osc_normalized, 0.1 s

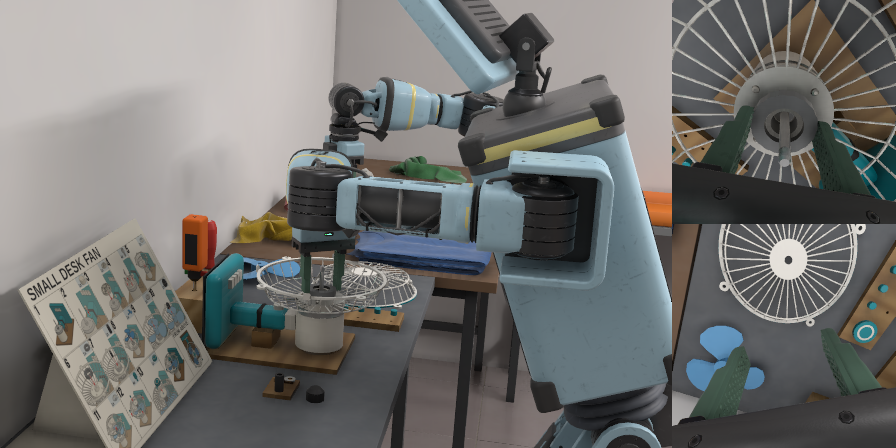R 470 -469 231, 0 0 -100, -59 80 0, 64. L 431 -90 138, 0 -1 -100, 82 57 0, 53. Base. Camera 86 1653 734, 18 -95 -26, -98 -19 5

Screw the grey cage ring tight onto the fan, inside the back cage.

[0.000, 0.000, 0.000, 0.000, 0.000, 0.000, -0.16, -0.001, -0.001, -0.002, 0.002, 0.001, -0.077, 0.22, 0.000, 0.000, 0.000]
